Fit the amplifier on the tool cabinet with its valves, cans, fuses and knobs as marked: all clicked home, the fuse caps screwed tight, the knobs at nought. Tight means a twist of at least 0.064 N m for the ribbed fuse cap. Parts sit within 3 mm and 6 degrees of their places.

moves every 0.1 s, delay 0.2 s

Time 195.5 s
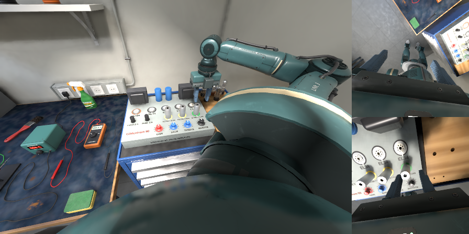C544 R530583361502600500598498520043e596537326 L416496257500600500565500576110e426470189 E451544

R538497545500496499500
R533499549500495499500e490503514
R529501552501495500500e484505521
R523505555501495500500
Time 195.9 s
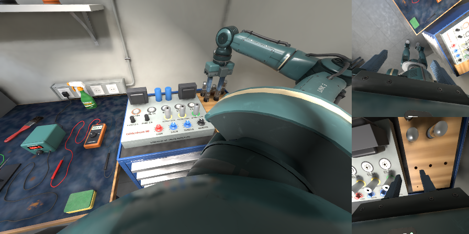C544 R549579379502600499596499526046e597536324 L416496257500600500565500576110e426470189 E451544

R518509556501495499500
R511514553501496499500
R505518545501497499500
R502520530
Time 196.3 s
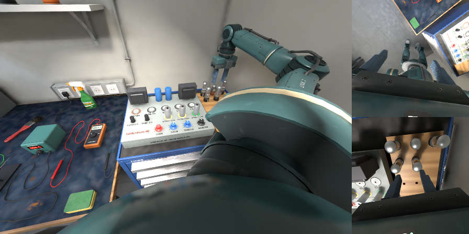C544 R558580399501600498594500533046e588538335 L416496257500600500565500576110e426470189 E451544

R500518516
R499511507
hold
hold
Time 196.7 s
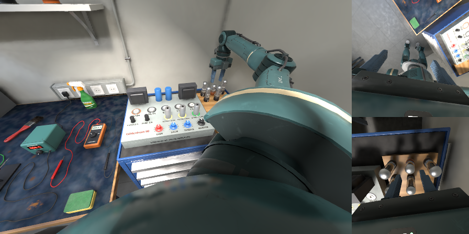C544 R561587415502600498593499536046e577540343 L416496257500600500565500576110e426470189 E451544

hold
R500504500500483500500
R499509500500469500500
R500514500500475500500
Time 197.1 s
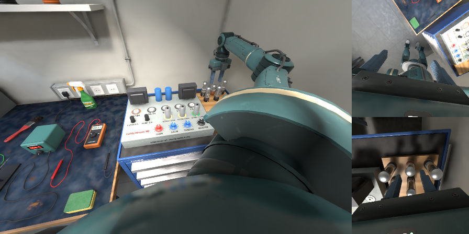C544 R560589416502600499593499536046e576540344 L416496257500600500565500576110e426470189 E451544

R500518500500487500500
R500521500500495500500
R500521500
R500519500
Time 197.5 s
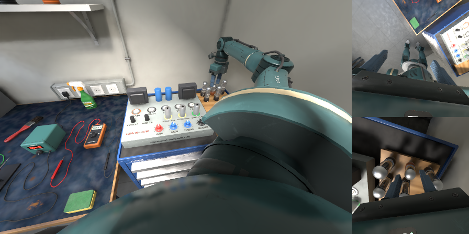C544 R560593416502600499577499564046e577541344 L416496257500600500565500576110e426470189 E451544

R499515501500500500460
R500508501500500500460
R500503500500500500460
R500500499500500500463
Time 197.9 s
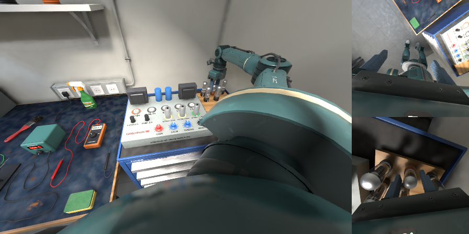C544 R560603416502600499575500566046e576542344 L416496257500600500565500576110e426470189 E451544

hold
hold
hold
hold
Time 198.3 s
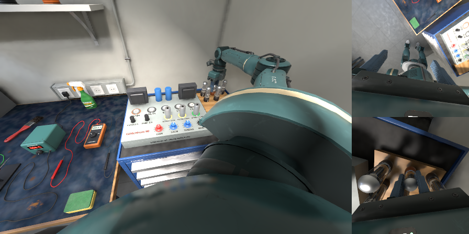C544 R560604416502600498575500567028e576542344 L416496257500600500565500576110e426470189 E451544

R500490500
R500480500
R500470500
R500463500
R499459498
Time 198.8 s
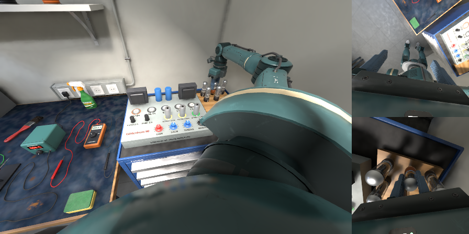C544 R560598416502600499575500566028e576541344 L416496257500600500565500576110e426470189 E451544

R497457493500500500500
R490459480500501500500
R483464467500503500500
R475473458500505500500
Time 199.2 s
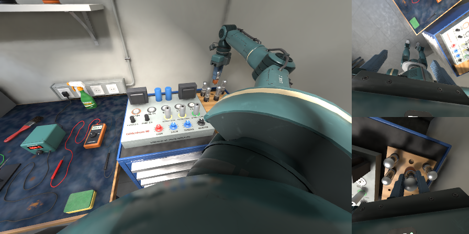C544 R560582415502600499575499566028e577539344 L416496257500600500565500576110e426470189 E451544

R468482453499506500500
R462490452499506500500
R458495453499506501500
R455499455499506501500
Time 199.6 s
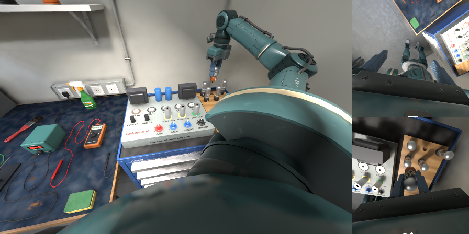C544 R548568396503600501580497560028e586538337 L416496257500600500565500576110e426470189 E451544

R452501458499506501500
R448504463499506501500
R445506466498507501500
R443508470498507500500
